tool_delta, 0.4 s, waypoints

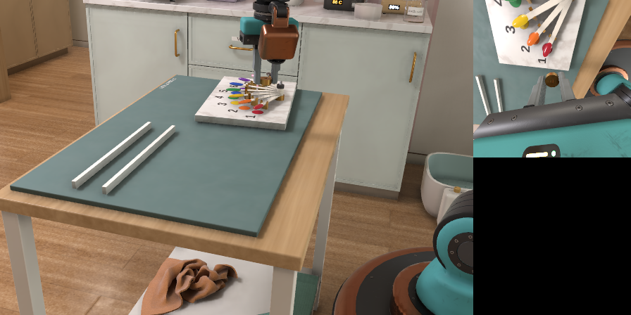R 72 297 1043, 0 100 -1, 99 1 16, 26. Camera 1138, 2 42 91, 100 -4 0

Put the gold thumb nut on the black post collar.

R601555502499501489494
